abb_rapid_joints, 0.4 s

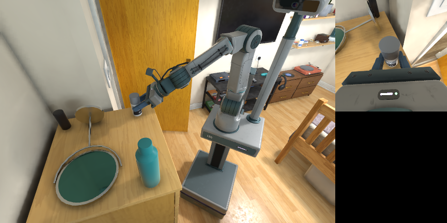R joints 2 1 -29 110 -54 30 69, 483 -351 51, 41 -71 -57, -87 -50 0, 40. Torso joints 615. Camera 902 44 481, -66 -38 -64, -48 88 -2
MoveAbsJ [1.5,0.7,-28.9,109.8,-54.3,29.6,68.6], vmax, fine, tool0;
g_MoveTo 39.8;
Set_torso [615.0];

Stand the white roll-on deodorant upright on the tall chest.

MoveAbsJ [1.6,0.9,-28.9,110.0,-54.8,29.3,69.2], vmax, fine, tool0;
g_MoveTo 30.3;
